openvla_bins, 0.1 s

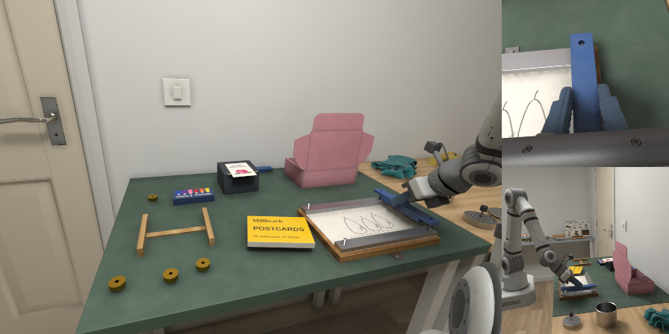R 409 92 692, -22 43 87, 96 -7 28, 28. Camera 376, 4 -93 -35

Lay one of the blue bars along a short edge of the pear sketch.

128 130 129 128 128 128 0
